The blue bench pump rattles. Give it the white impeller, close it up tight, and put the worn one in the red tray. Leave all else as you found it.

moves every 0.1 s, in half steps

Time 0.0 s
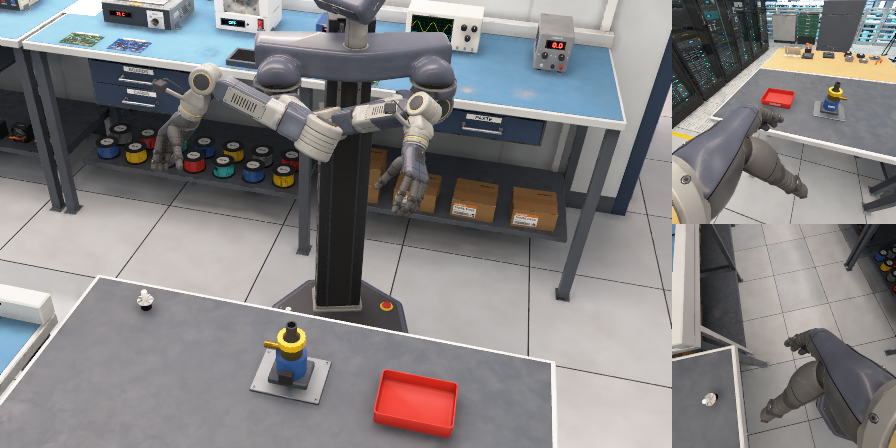C536 R403732618493578438434543562096t515488623i521606624m504606625r487607622l472604602e496706615 L537732591446580475466507594096t515512623i521394624m504394625r487393622l472396602e501727668

R503498502 L503498502
R502496504 L503496502
R500488503e500492500 L500490503e500490500
R500478503e500482500 L500480503e500480500
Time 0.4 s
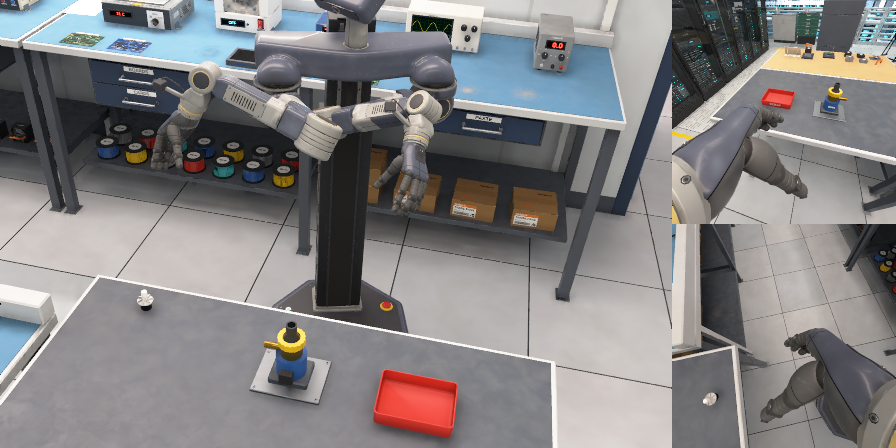C536 R403731618493578438434543562096t515488623i521606624m504606625r487607622l472604602e496706615 L537731591446580475466506594096t515512623i521394624m504394625r487393622l472396602e501726668

R502470504e502472501 L502470504e501472498
R503462502e500466500 L503462502e501466496
R503452502e500462500 L503454502e501458496
R502456501e498464499 L503456502e501460496
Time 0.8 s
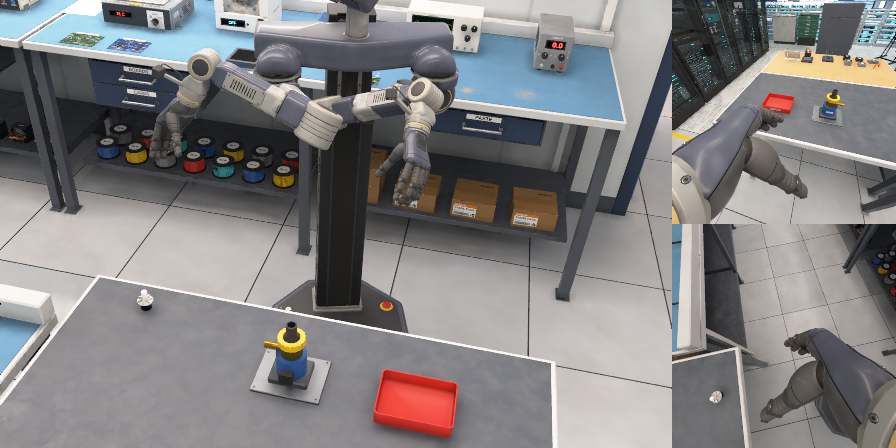C536 R403722619493578438434543562096t515488623i521606624m504606625r487607622l472604602e496698615 L537722591446580475466507594096t515512623i521394624m504394625r487393622l472396602e501719667

R502460501e500462500 L502460504e501462498
R502458501e500460500 L500458503e501460498
R502456504e500460500 L500458503e501458498
R502460504e500462500 L503460502e501460498
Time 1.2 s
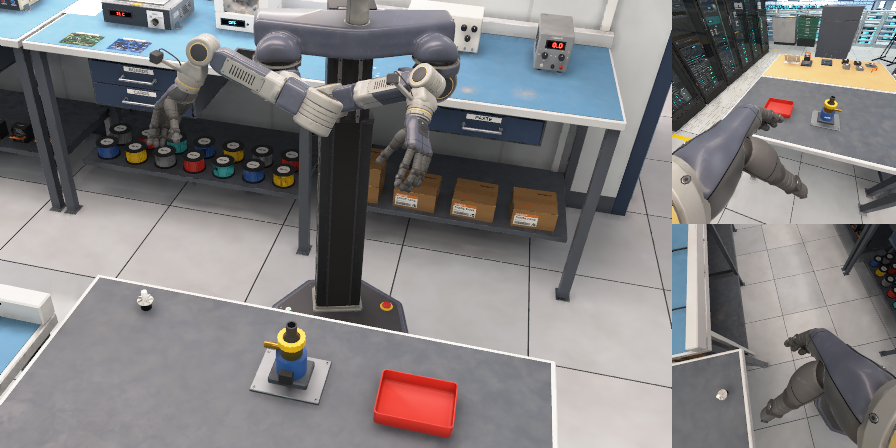C536 R403713618493578438434543562096t515488623i521606624m504606625r487607622l472604602e495689615 L537713591446580475466507594096t515512623i521394624m504394625r487393622l472396602e501710667

R503456502e502460501 L503458502e501458498
R503456502e502460501 L503458502e501460498
R503460502e502462501 L500460503e500462500
R500462503e500464500 L502462504e500462500
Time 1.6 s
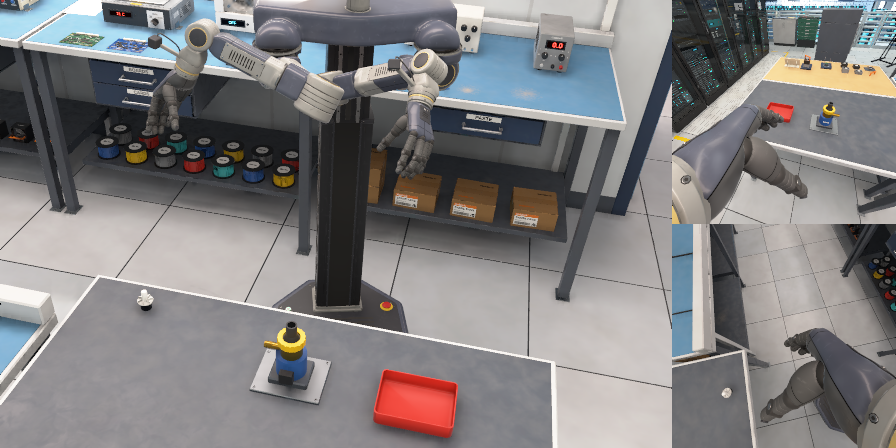C536 R403705618493578438434543562096t515488623i521606624m504606625r487607622l472604602e496680615 L537705591446580475466507594096t515512623i521394624m504394625r487393622l472396602e501701667

R500462503e500464500 L502462504e501462498
R502460504e500464500 L503462502e501464498
R503458502e503462500 L502460501e501460498
R503456502e502460501 L503456502e501456498
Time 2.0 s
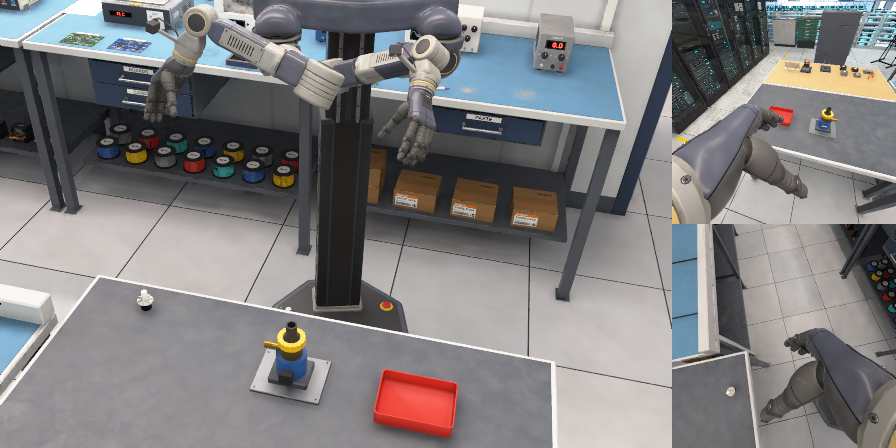C536 R403696618493578438434543562096t515488623i521606624m504606625r487607622l472604602e495672615 L537696591446580475466507594096t515512623i521394624m504394625r487393622l472396602e501692667

R503458502e502462501 L502458504e501460498
R502462504e500464500 L502462504e501464498
R500458503e500462500 L500458503e501460498
R500462503e500464500 L502464501e501464498
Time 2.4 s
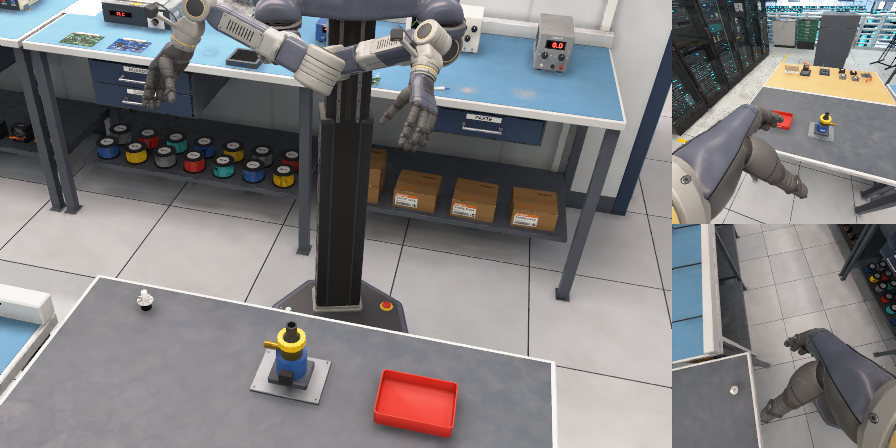C536 R403688618493578438434543562096t515488623i521606624m504606625r487607622l472604602e495663615 L537688591446580475466507594096t515512623i521394624m504394625r487393622l472396602e501684667

R503462502e502464501 L503464502e501464498
R503460502e503464500 L503460502e501460498
R503456502e502460501 L502456504e501458498
R502460504e500464500 L502460504e501462498
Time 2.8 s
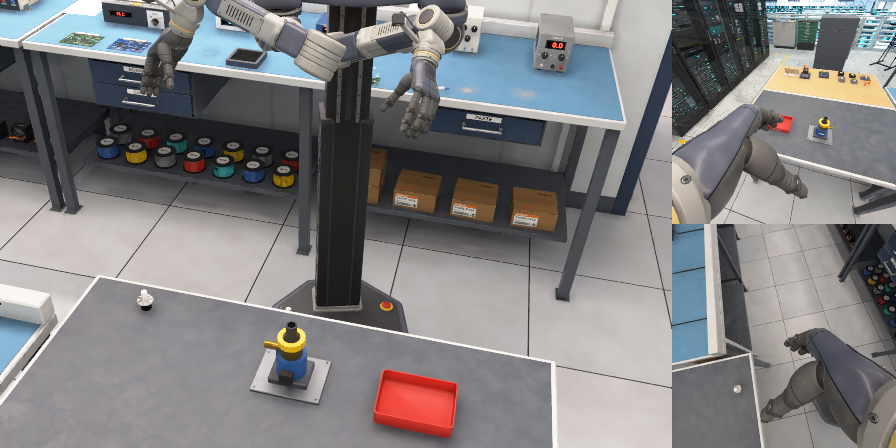C536 R403679618493578438434543562096t515488623i521606624m504606625r487607622l472604602e496655615 L537678591446580475466507594096t515512623i521394624m504394625r487393622l472396602e501675667

R502460504e500464500 L502462504e501462498
R502464504e503464500 L503464502e500464500
R502470504e504466501 L503470502e500466503
R503480502e503478500 L502480504e499478502
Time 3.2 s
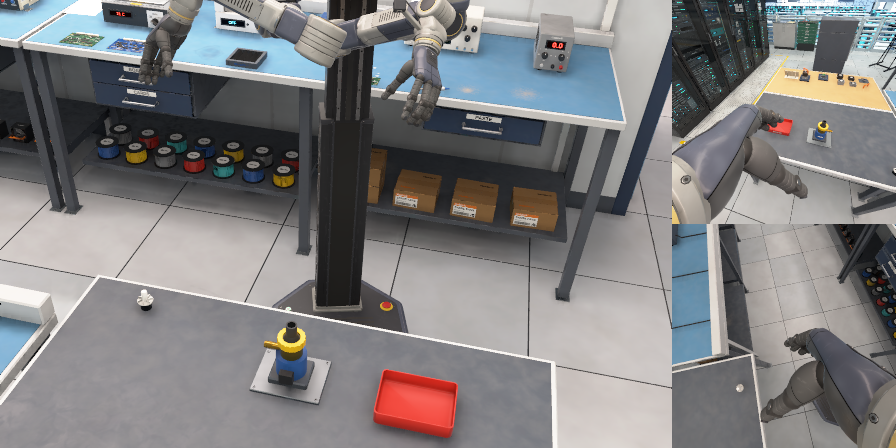C536 R403672618494578438434543562096t515488623i521606624m504606625r487607622l472604602e496647615 L537671591446580475466507594096t515512623i521394624m504394625r487393622l472396602e501667667

Le499492502
hold
hold
hold
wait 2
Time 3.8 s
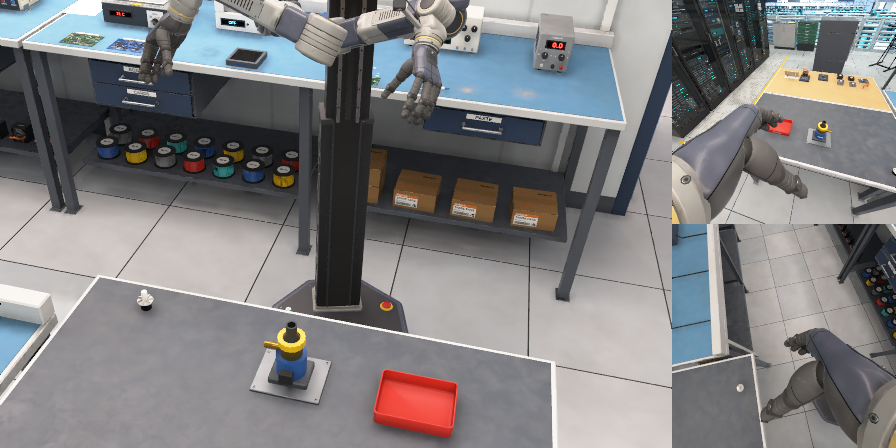C536 R403671618493578438434543562096t515488623i521606624m504606625r487607622l472604602e496646615 L537671591446580475466507594096t515512623i521394624m504394625r487393622l472396602e501666668

B503500498
L503498502 B509501492
R502498501 B517502486
B524503480
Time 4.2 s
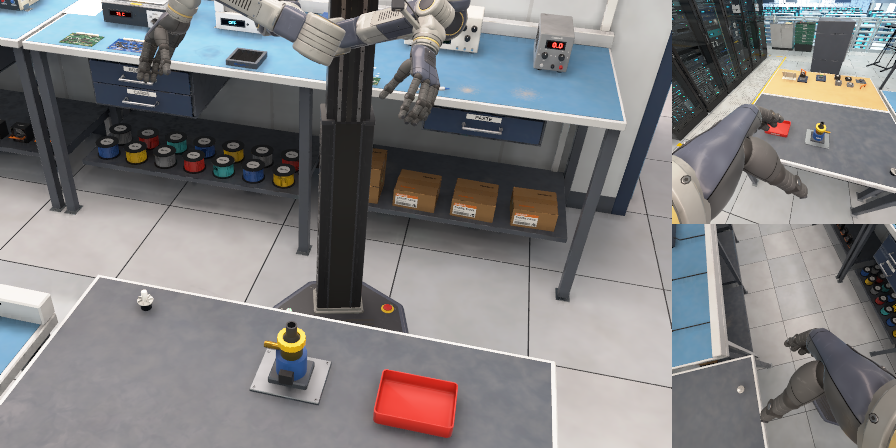C536 R402671618492578438436543563096t515488623i521606624m504606625r487607622l472604602e495646611 L535671588445580476468507595096t515512623i521394624m504394625r487393622l472396602e501666664

B531503474
B538503469
B543504464
B547504460
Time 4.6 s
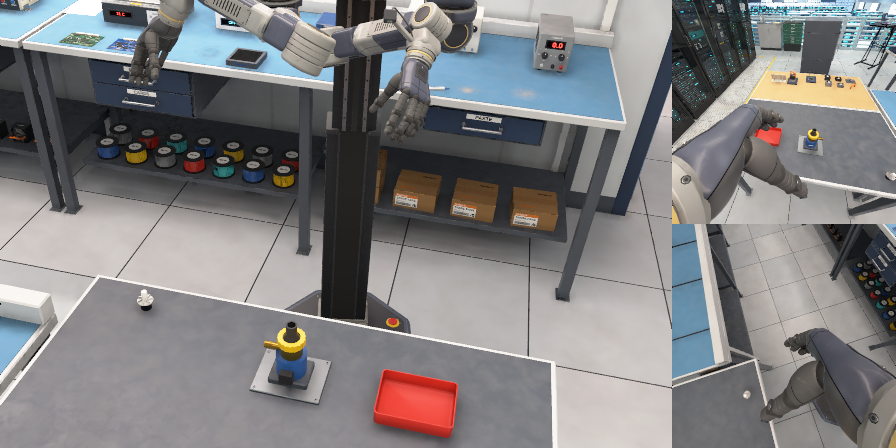C536 R397671613487578439442543569096t515488623i521606624m504606625r487607622l472604602e488646598 L527671570443580481477507597096t515512623i521394624m504394625r487393622l472396602e499666650

B551504458
B554504456
B554505455
B554505454
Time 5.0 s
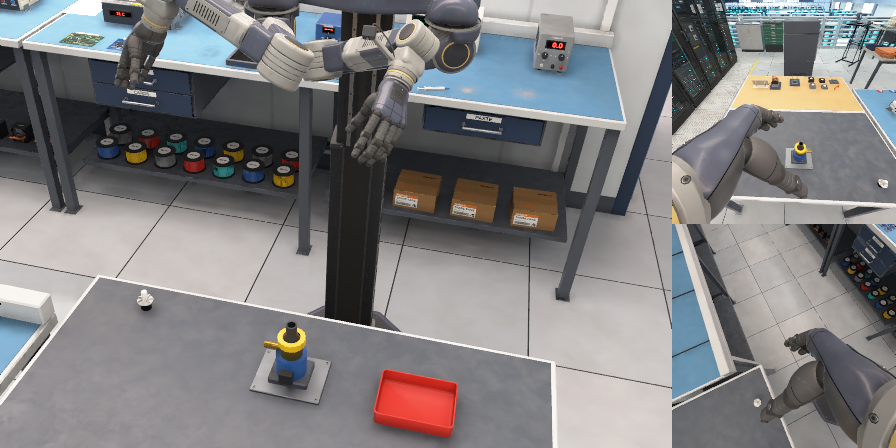C536 R390671607480578441450543575096t515488623i521606624m504606625r487607622l472604602e477646580 L514671550441580488488507599096t515512623i521394624m504394625r487393622l472396602e495666630

B554504455
B552504457
B549504460
B545504463
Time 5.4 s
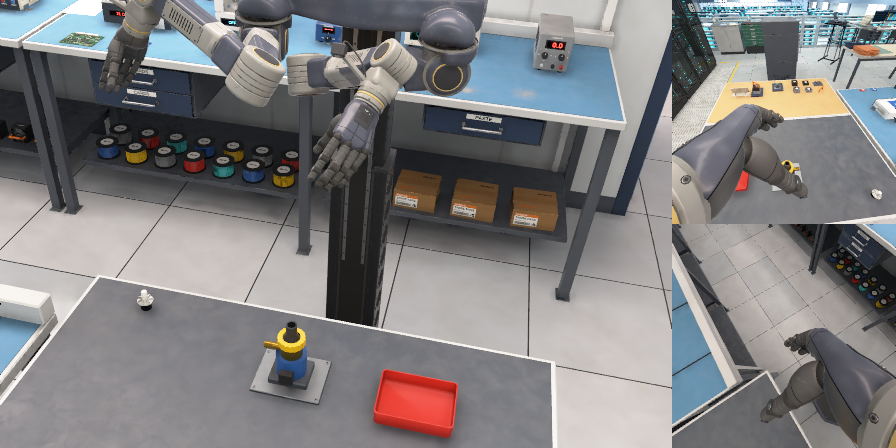C536 R379671602471579445462543582096t515488623i521606624m504606625r487607622l472604602e464645564 L494671527440580497503506600096t515512623i521394624m504394625r487393622l472396602e488666612

B540503467
B533503472
B527503477
B520502483
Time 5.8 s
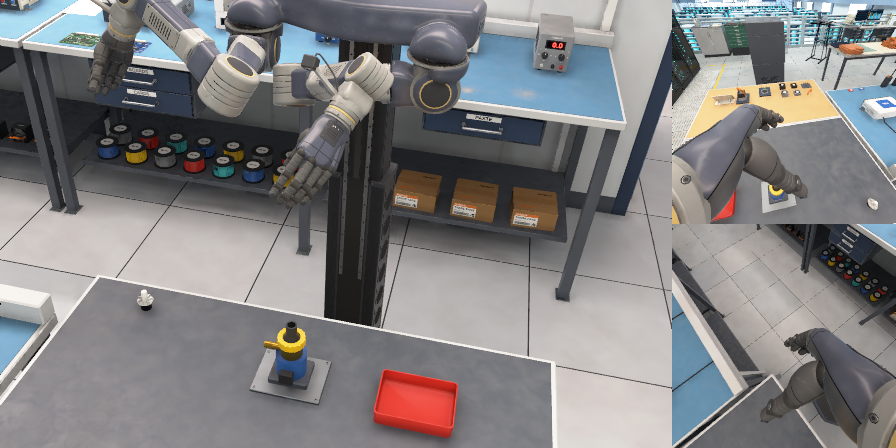C536 R373672599467579448469543585096t515488623i521606624m504606625r487607622l472604602e454645554 L480671514440580502512506599096t515512623i521394624m504394625r487393622l472396602e482666600

B512501489
B505501496
hold
hold
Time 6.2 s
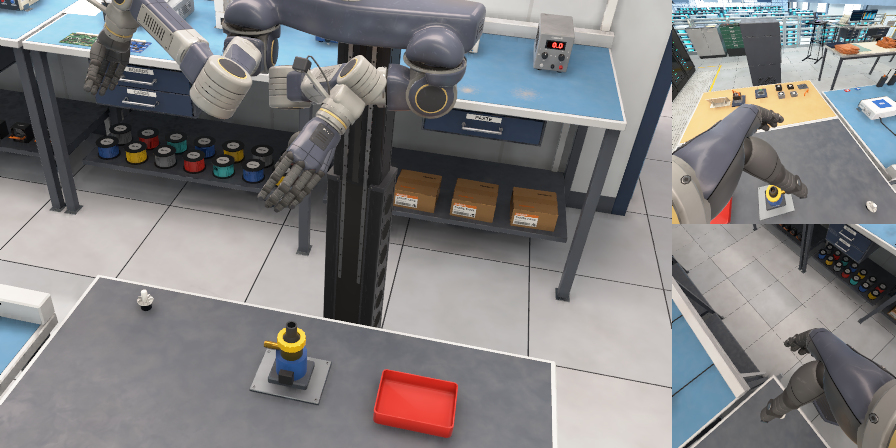C536 R371671599465578448471543585096t515488623i521606624m504606625r487607622l472604602e451645552 L477671512440580503514507599096t515512623i521394624m504394625r487393622l472396602e481666597

hold
hold
hold
Le501522484
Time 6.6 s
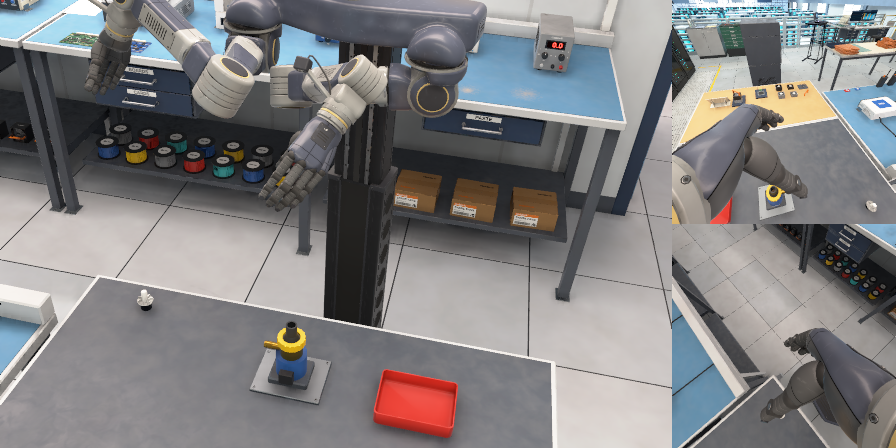C536 R372671599465578449471543585096t515488623i521606624m504606625r487607622l472604602e452646552 L478671512440580503514507599096t515512623i521394624m504394625r487393622l472396602e481666597

Le505558465
Le511580449
Le518582439
Le525576437
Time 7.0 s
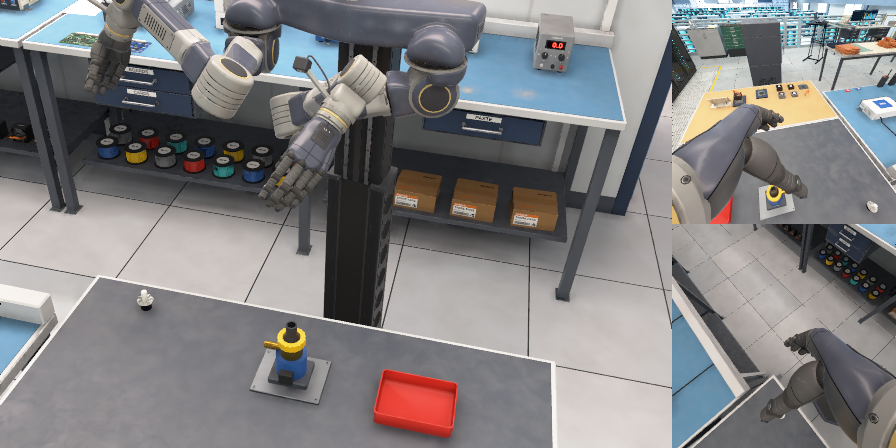C536 R372671599465578448471543585096t515488623i521606624m504606625r487607622l472604602e452646552 L478671512441580503513507599096t515512623i521394624m504394625r487393622l472396602e483681587

Le529568437
Le535562436
L503498502e537556436
Le541550438
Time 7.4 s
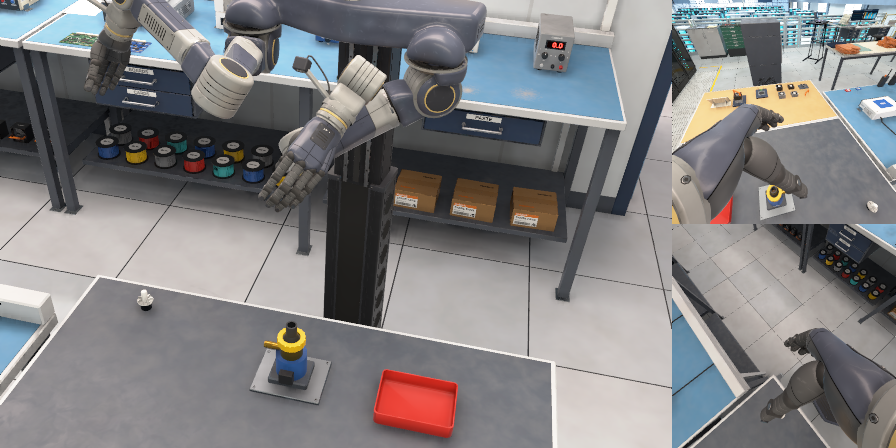C536 R372671599465578448471543585096t515488623i521606624m504606625r487607622l472604602e452646552 L478671512441580503513507599096t515512623i521394624m504394625r487393622l472396602e491695574

Le538540446
hold
hold
hold
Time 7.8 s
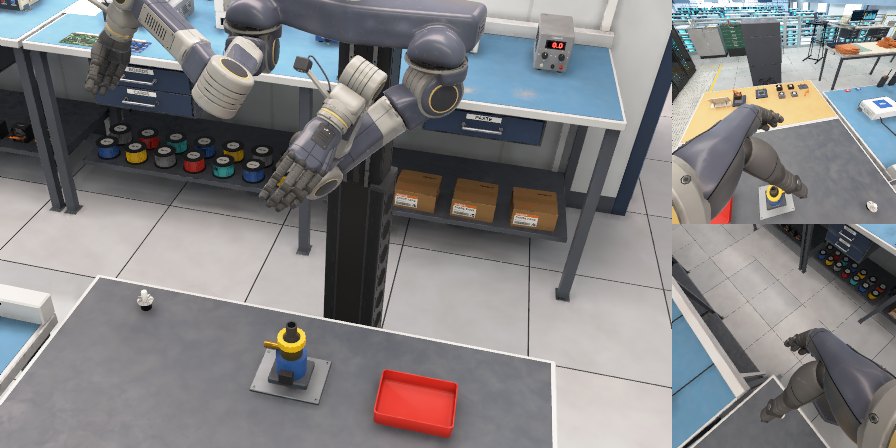C536 R372671599465578449471543585096t515488623i521606624m504606625r487607622l472604602e452646552 L478671512440580503514507599096t515512623i521394624m504394625r487393622l472396602e496700567

hold
Re491516499
R503498502e470548498
Re454574500
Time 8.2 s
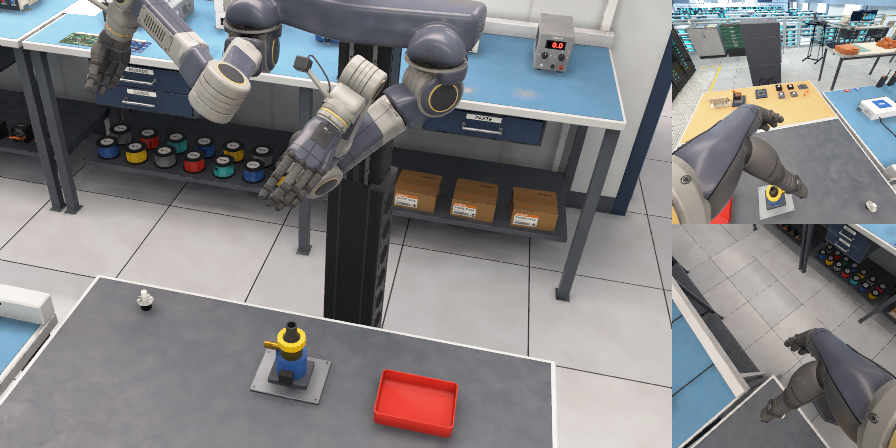C536 R372671599465578449471543585096t515488623i521606624m504606625r487607622l472604602e449650552 L478671513440580503514507599096t515512623i521394624m504394625r487393622l472396602e496700567

Re445578508
Re448574512
Re445572520
Re442570528
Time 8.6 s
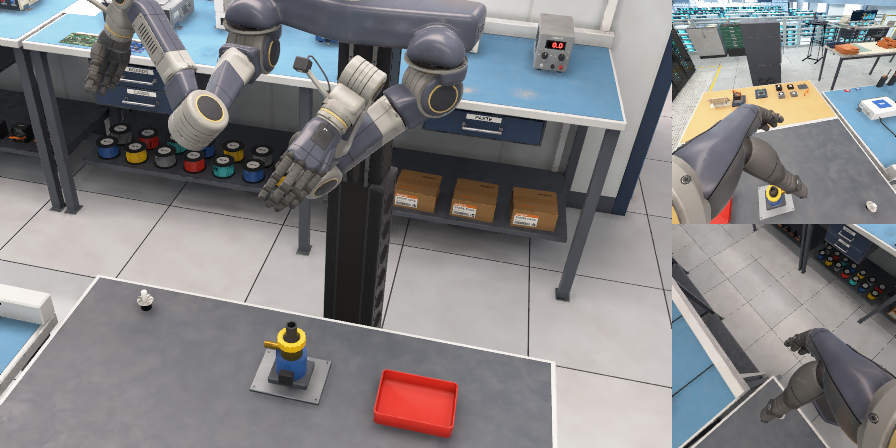C536 R372671599465579449471543586096t515488623i521606624m504606625r487607622l472604602e437667555 L478671512440580503514507599096t515512623i521394624m504394625r487393622l472396602e495700567

Re448560529
L503500502
Re491512506
hold
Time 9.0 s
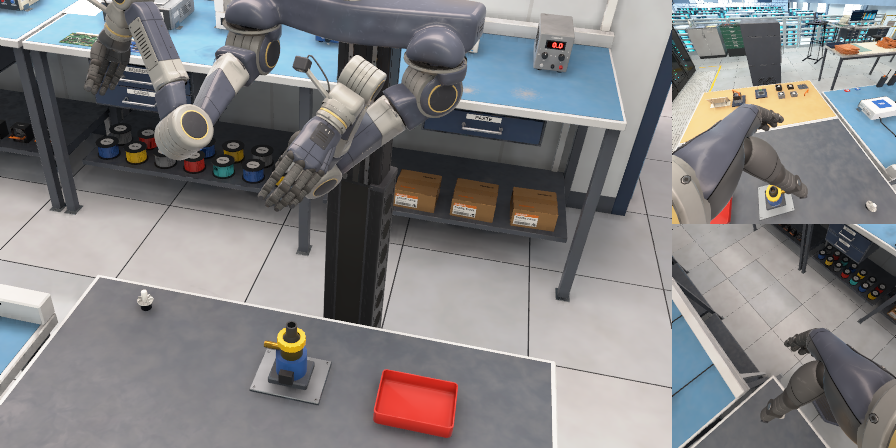C536 R371671599465579449471543585096t515488623i521606624m504606625r487607622l472604602e430674559 L477671513440580503514507599096t515512623i521394624m504394625r487393622l472396602e495700567

hold
hold
hold
Lr500504501
Li501500500m501500500r500524499l501512505
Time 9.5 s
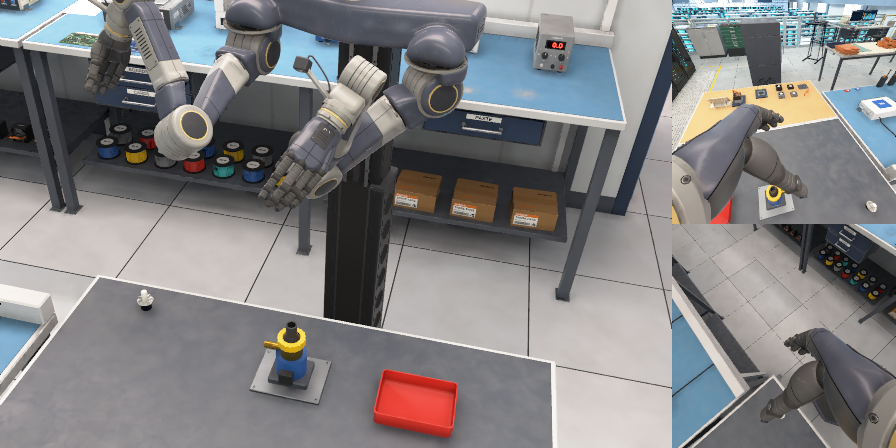C536 R372671599465578449471543585096t515488623i521606624m504606625r487607622l472604602e430675559 L478671513440580503514507599096t515512623i521394624m504394625r487394622l472396602e495700567

Li502500500m502500500r501558481l505543504
Li502500500r502559455l507562480
Lr503537451l505549456
Ll503521458
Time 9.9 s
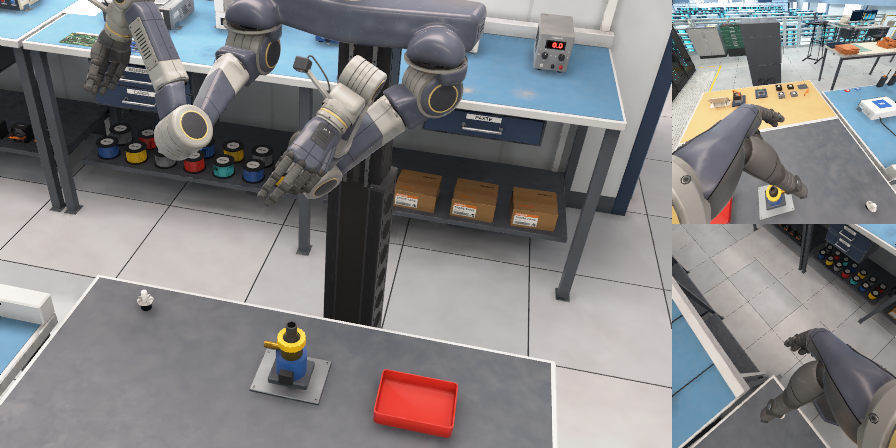C536 R372671599465578449471543585096t515488623i521606624m504606625r487607622l472604602e430675559 L478671513440580503514507599096t515512623i523394624m506394625r489459581l478459584e495700567

hold
Ll500499492
Lr500499495
Ri499500500m500490500r500497501 Ll500500497
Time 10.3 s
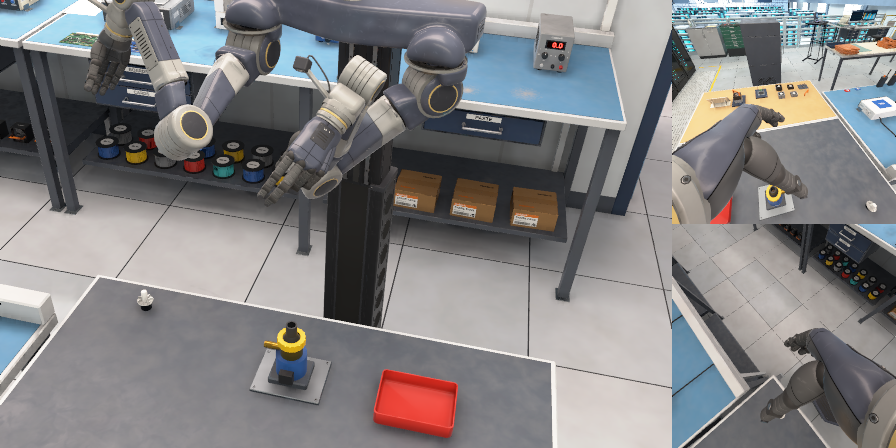C536 R372671599465578449471543585096t515488623i521606624m504606625r487607622l472604602e430675559 L478671513440580503514507599096t515512623i523394624m506394625r490460569l478461561e495700567

Ri497500500m500466493r500476499l501488505
Ri495500500m501445471r501442481l504457504 Lr500500499
Ri495500500m502451457r502440455l507438480
Rm502474462r503463450l506451456
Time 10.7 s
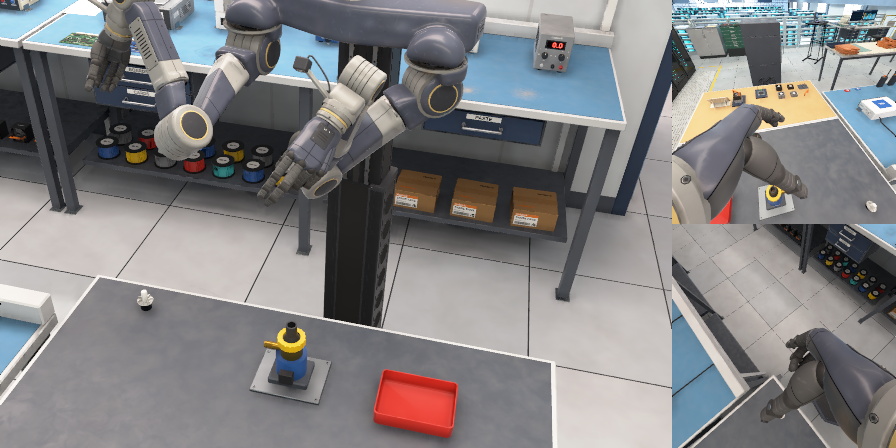C536 R372671599465578449471543585075t515488623i517605624m505551598r488550602l476560605e430675559 L478671513440580503514507599096t515512623i523394624m506394625r490460566l479461559e495700567

Rm501493480r501490468l503479458
Rm500498493r501499489
Rm500500495l500501492
Rm500500496r500500498l500501497
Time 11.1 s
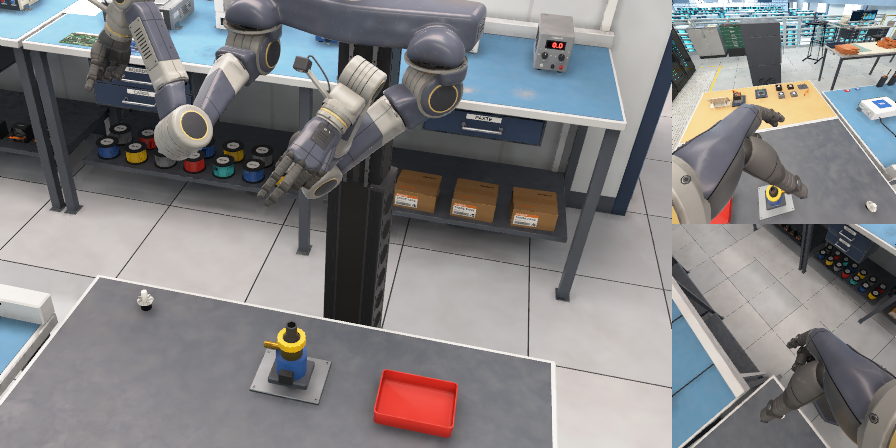C536 R372671599465578449471543585072t515488623i515605624m506543578r490539570l479539563e430675559 L478671513440580503514507599096t515512623i523394624m506394625r490460566l479461559e495700567

Rr500501496l500500497
R506504495502496501500t500508502i500486502e516504494 L504508501497504498500t500492501i500511501m500508500
R513516482503490502500t500512502i500483502e541508487 L506524499492510494500t500488501i500515501m500512500
R521530466505482506500t500512501i500485501e575514479 L509546494487518491500t500488501i501513500m500512500
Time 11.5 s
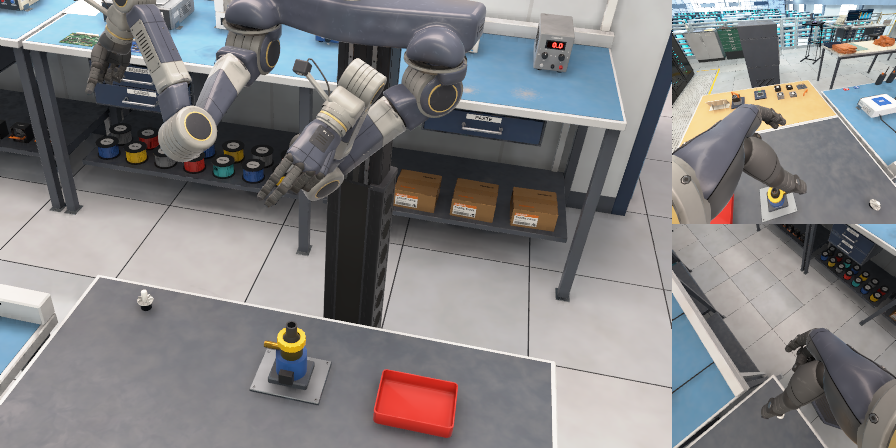C536 R372673597467579448468542585059t515495625i515593626m506544575r490540566l478539559e433675558 L478674512442582503517509598087t515505624i523405626m506401625r490460566l479461559e497702568

R531544448509472509500t500511500i500489500e612518476 L511566491481528485500t500489500i501504500m500511500
R536558435512464511500t500509500i500489500e642520482 L514584490478538480500t500494500i500503500m500505500
R540566425512460514500t500510500i500496500e640542505 L514598490474544477500t500499500i500501500m501500500
R542570422511456515500t500510500i500496500e622574531 L511604491474546477500t500493500i500506500m500502500r500500499
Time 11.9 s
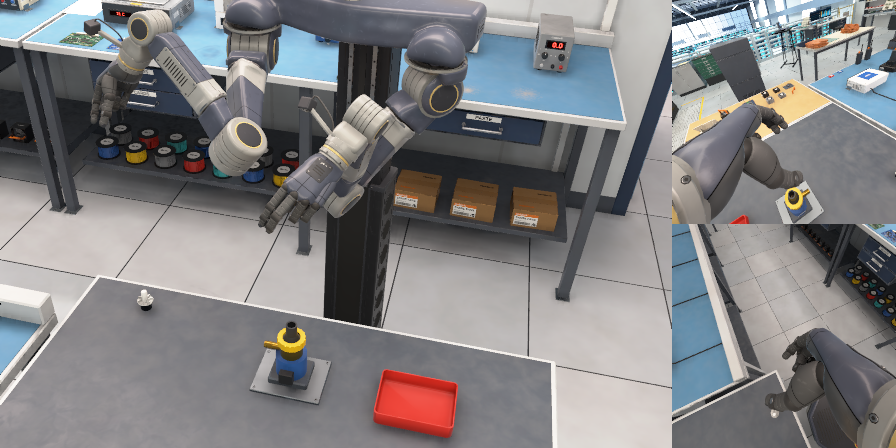C536 R378684586473580447447534578041t515506625i515581626m506544574r490540566l478539559e460681555 L480689510453588503540518590070t515495624i524411625m506410625r490460566l479461559e510716571

R541572424510456514500t500501500i500496500e605590552 L509604491477548477500t500498500i500501500r500501500
R538572424508456513500t501513499i502481497m500500498r500500498l500501499 L509602491480548476500t500493500i500503500m500504500r500500499
R537572423508456513500t500502500i500499500m500499500r499500500l501500500 L509604491483548476500t500502500i500499500m500501500r500500501
R537572423507456515500t500502499m500500501 L509606491484550474500i500499500
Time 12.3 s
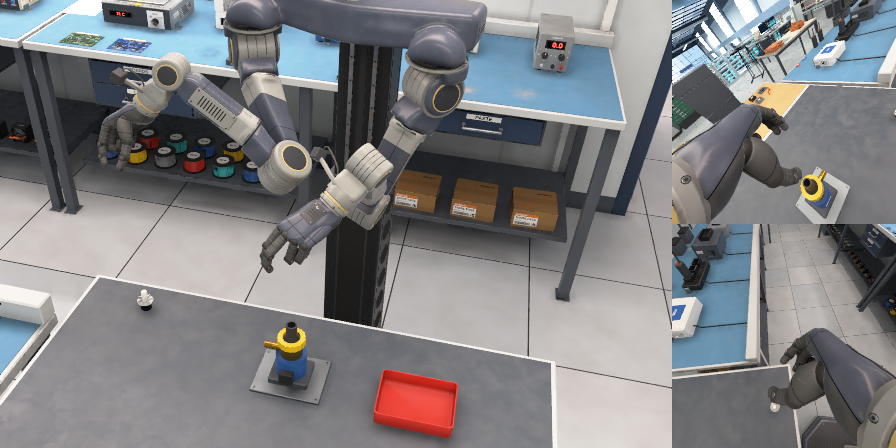C536 R388702566484582445419520555024t516518625i516569624m506544573r490540565l479539559e481700569 L483715508474596502576520562063t515491624i524414625m506413625r490460566l479461559e524725574

R539572423504456515500m500500501r500500501l500500501 L508606489487552474500
R539572423502454514500e529576605 L510600490490552476500
R538574421502454514500 L509592491493552478500
R536572428501456513500 L506576495494550481500
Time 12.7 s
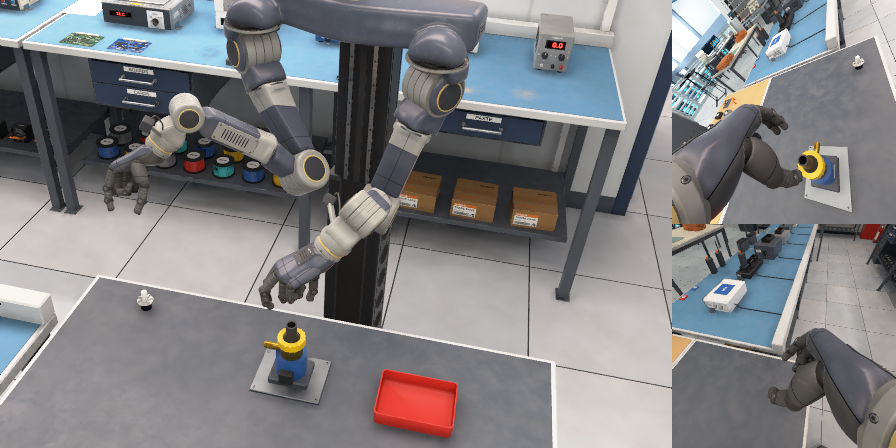C536 R397718548493583444403509524031t515515624i515578626m506544574r490540566l478539560e488717592 L485737505493600501596507526066t515494624i524413625m506412625r490460566l479461559e529727572

R532566432499460512500 L502554497495546487500
R527552443498468510500 L503532500499538492500
R523538460499476509500 L503514500500528497500
R515522479499486504500 L502504501498518499500
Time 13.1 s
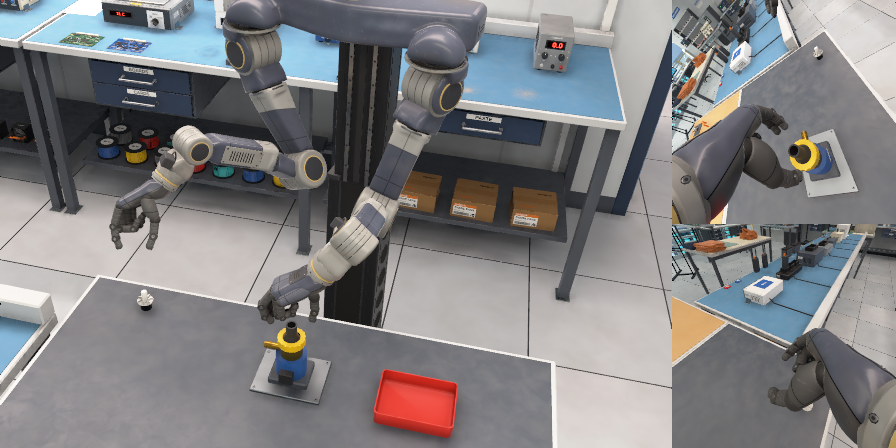C536 R402729537500582443400501502031t515515624i515578626m506544574r490540566l478539560e486724606 L486746504500600501600500499066t515494624i524413625m506412625r490460566l479461559e529725567

R507510493
hold
R500498503
hold
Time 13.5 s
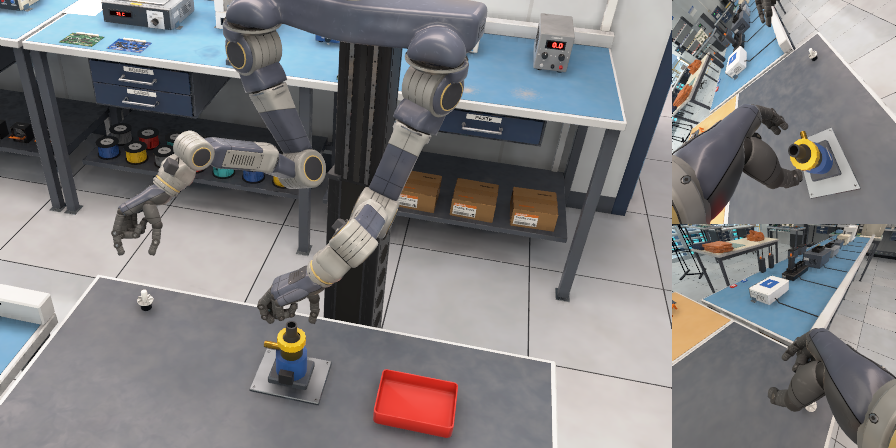C536 R404731535502582443400500497031t515515624i515578626m506544574r490540566l478539560e486724607 L486746504500600500600500494066t515494624i524413625m506412625r490460566l479461559e528725566

hold
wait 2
R502498504 L502498504
hold
hold
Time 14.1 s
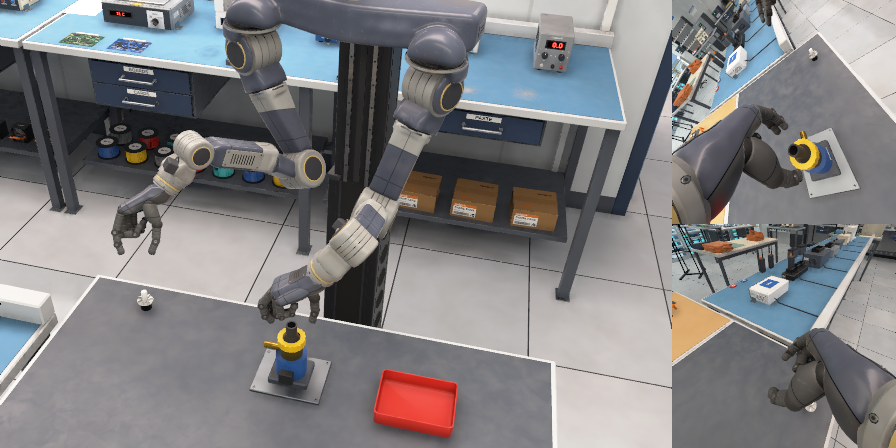C536 R404730535502582443400500498031t515515624i515578626m506544574r490540566l478539560e486724607 L486746504500600500600500494066t515494624i524413625m506412625r490460566l479461559e528725566

hold
Re489508509
Re467520526
Re452526535
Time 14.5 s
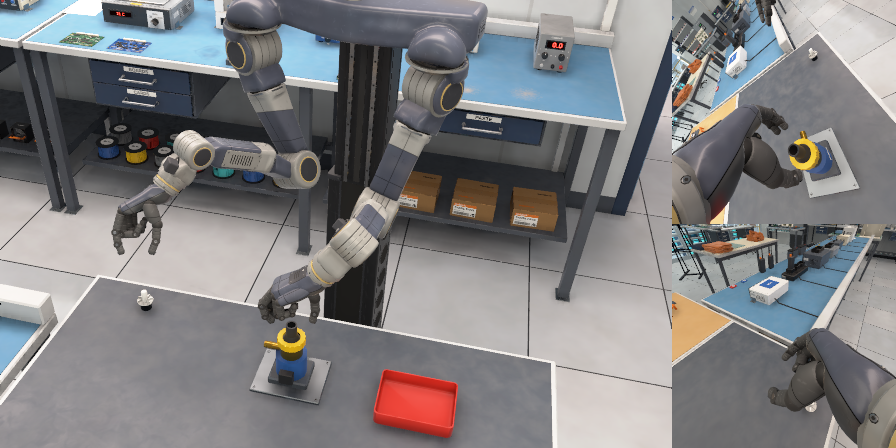C536 R404730535501582443400500498031t515515624i515578626m506544574r490540566l478539560e483726610 L486746504500600500600500494066t515494624i524413625m506412625r490460566l479461559e528725566

Re449524535
Re452518530
Re457514526
hold
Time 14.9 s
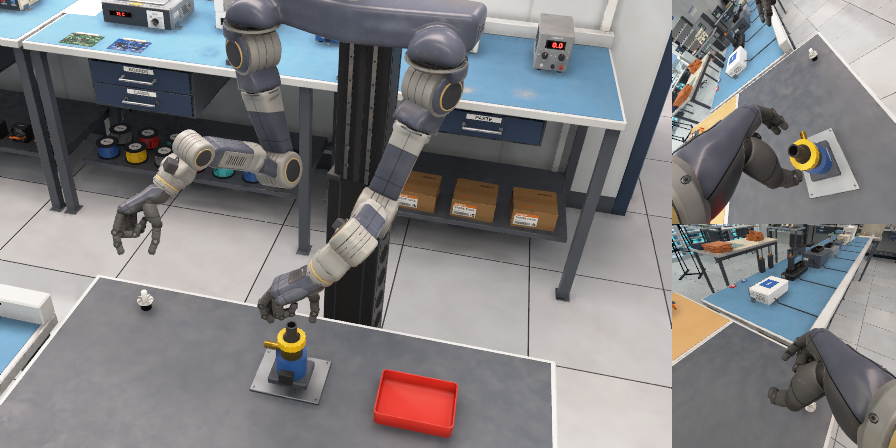C536 R404731535501582443400500498031t515515624i515578626m506544574r490540566l478539560e472731617 L486746504500600500600500494066t515494624i524413625m506412625r490460566l479461559e528725566

Re487504508
hold
hold
hold
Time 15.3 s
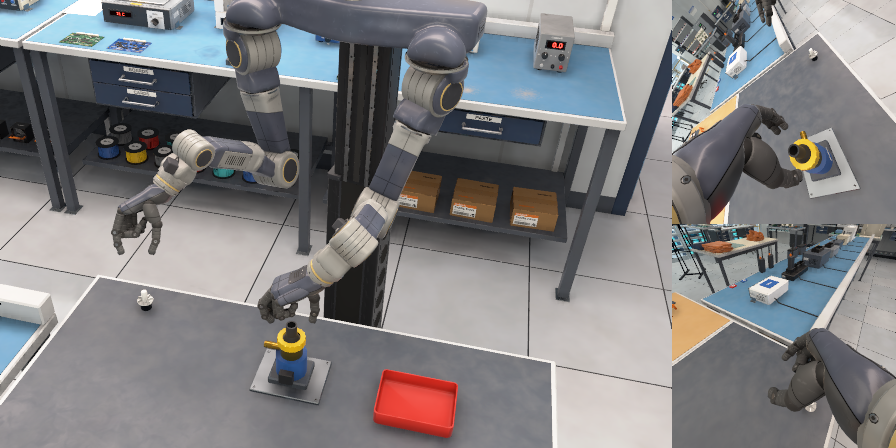C536 R404730535502582443400500498031t515515624i515578626m506544574r490540566l478539560e470731618 L486746504500600500600500494066t515494624i524413625m506412625r490460566l479461559e528725566

L502508504502508501500
L502520504502516501500
L500536503500526500500
L502550501500534500500
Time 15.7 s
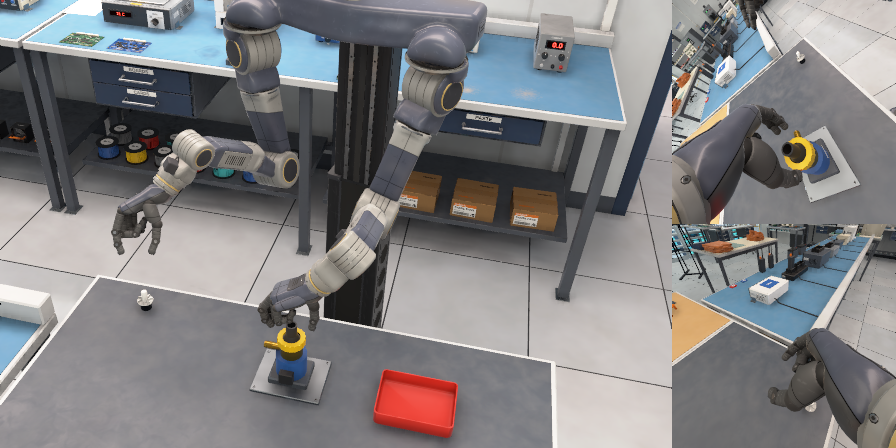C536 R404730535502582443400500498031t515515624i515578626m506544574r490540566l478539560e470731618 L486752505500600501598500479066t515494624i524413625m506412625r490460566l479461559e529725565

L502558501499536502500
L502554501499540502500
L500532503500558500500
L500510503500578500500e476466440
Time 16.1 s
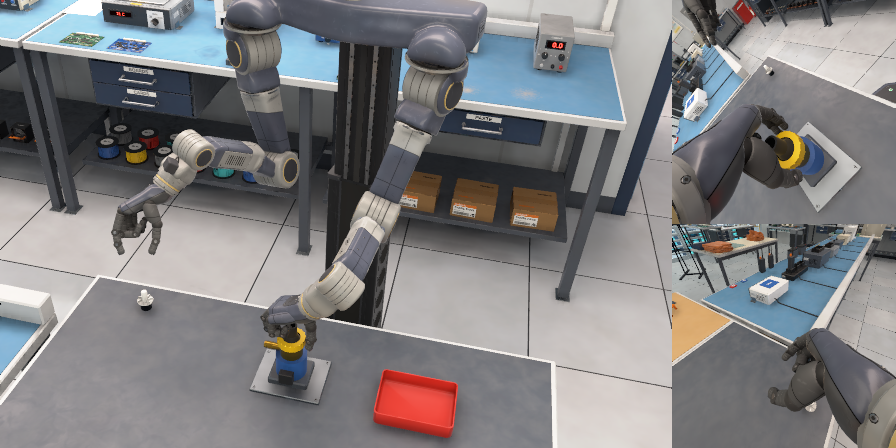C536 R404730535502582443400500498031t515515624i515578626m506544574r490540566l478539560e470731618 L486761505500600501582500443066t515494624i524413625m506412625r490460566l479461559e528723559

L502498501497586500500e474458436
L502496501499588502500
L502498501500588500500
L500498503500584500500t500497500i500503500m500503500
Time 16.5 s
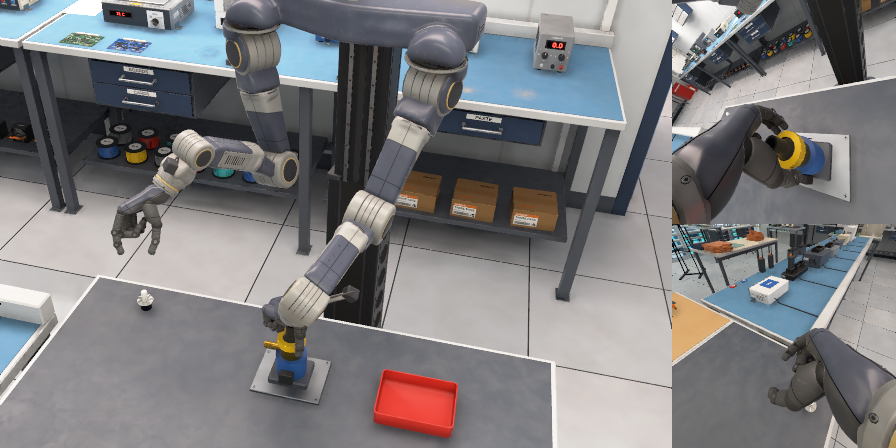C536 R404730535502582443400500498031t515515624i515578626m506544574r490540566l478539560e470731619 L486761504500600501538501407066t515494624i524413625m506412625r490460566l479461559e524713546

L500496503499564502500t500495500i500505500m500505500e504468456
L502496501499542502500i500505500m500505500e516480463
L503500502500522500500t500495500i500505500m500505500
Lt500496500i500505500m500505500
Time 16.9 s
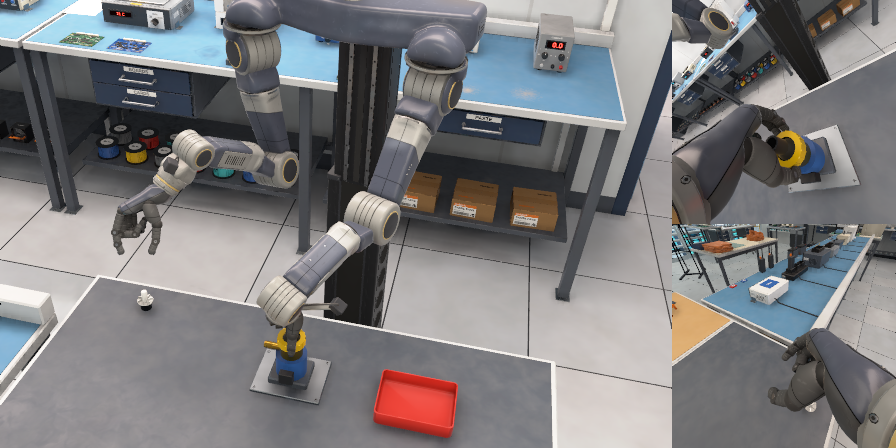C536 R404730535502582443400500498031t515515624i515578626m506544574r490540566l478539560e470731619 L486761504500600500503500400056t515489624i524418625m506418625r490460566l479461559e525709539

Lt500496500i500505500m500505500
Lt500501500i500505500m500505500
Lt500495500i500502500m500502500r500500499
L502500501500498500500t501483498i499506499m500506498r500500497l500499498
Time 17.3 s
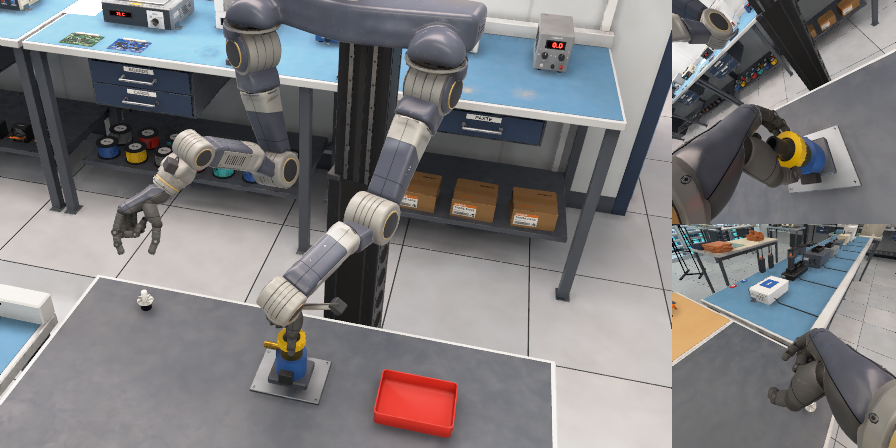C536 R404730535502582443400500498031t515515624i515578626m506544574r490540566l478539560e470731618 L486761505500600500503500400052t515489625i524422626m506422626r490460566l479461559e525709539

L502500501500486500500t502472495i499511498m500511497l501500497
L502500501500468500500t502470494i498513498m500513496r500500497l501499497
L502498504500446500500t502470493i498516497m500515496r500500497l501499498
L502498504500426500500r500500497l501500498
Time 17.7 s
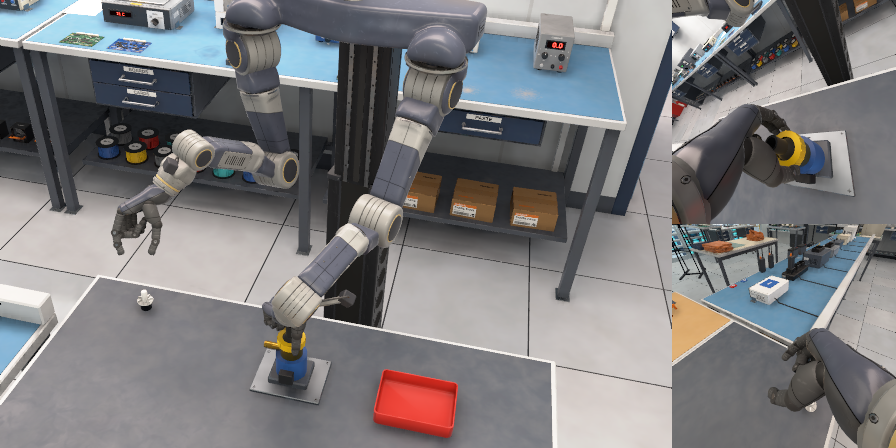C536 R404731534502582443400500498031t515515624i515578626m506544574r490540566l478539560e470731618 L486761504500600500526500403049t515486624i524422625m506422625r490460562l479460556e527712542

L500498503500410500500r500500497l500500498
L500498503500400500500r500500497l500500498
L500498503500396500500
L500500503500394500500t504470493r500499497l500499498
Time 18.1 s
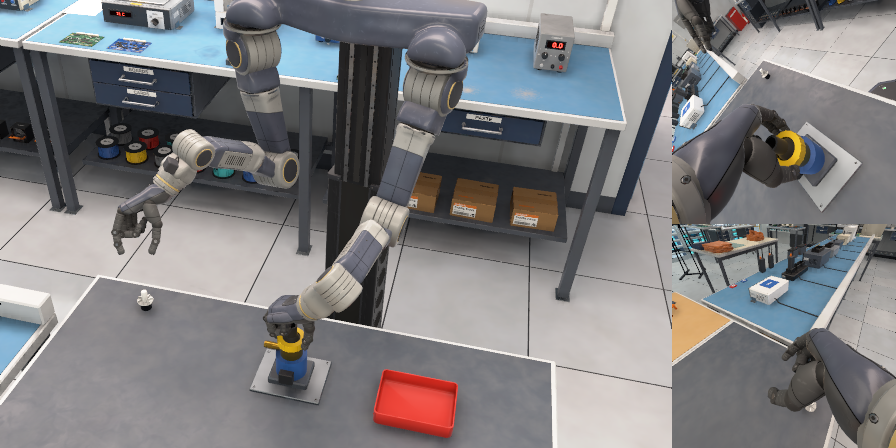C536 R404730535502582443400500498031t515515624i515578626m506544574r490540566l478539560e470731618 L486761504500600500583500445049t514486624i524422625m506422625r490460559l479460554e533723556

L500500503500394500500
L503500502500396500500
L503500502501396498500r499499499l500499499
L503500502501394498500
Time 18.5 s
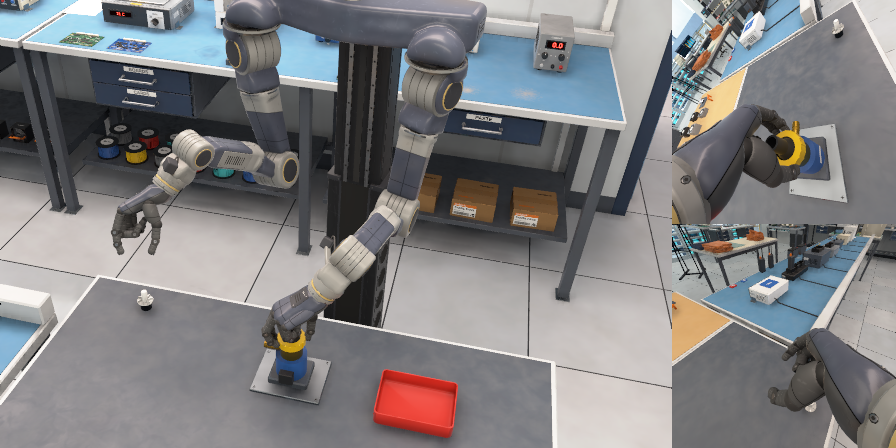C536 R403731535502582443400500498031t515515624i515578626m506544574r490540566l478539560e470731618 L486761504500600501595500530049t515486624i524422625m506422625r490459557l478459552e541730574

L502500504500398500500
L502500504500402500500r500498499e524506546
L502500504500404500500e500502534
L502500504500404497500
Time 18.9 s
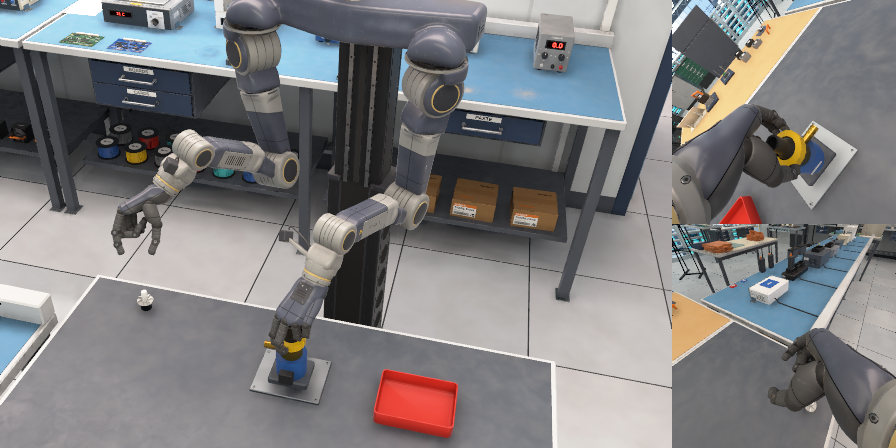C536 R404731535502582443400500498031t515515624i515578626m506544574r490540566l478539560e470731618 L486761504499600500550500587049t516485624i524421625m506421625r490457556l478458551e547732584

L502500504501402496500e465494508
L502500504501398498500
L501500506501394498500
L502500504501394498500
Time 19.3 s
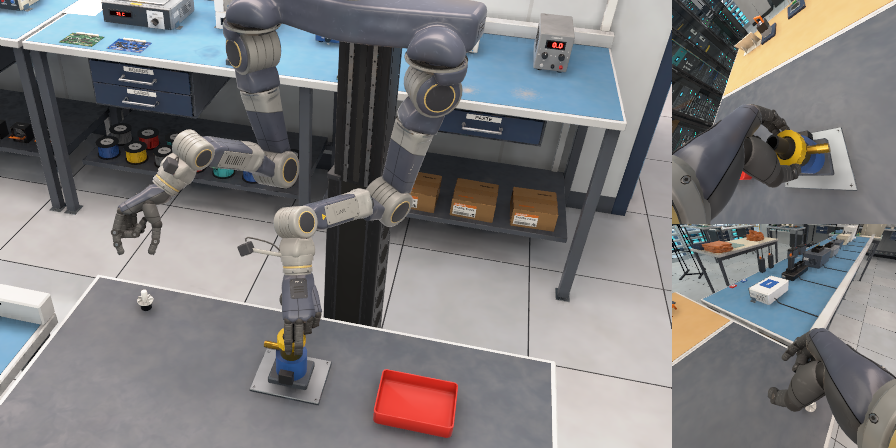C536 R404730535502582443400500498031t515515624i515578626m506544574r490540566l478539560e470731618 L486761504499600500485500599049t517485624i524421625m506422625r490457556l478458551e537730585

L502500504502394497500
L502500504502394497500t501471493e388452478
L502500504501394498500
L502500504500394500500
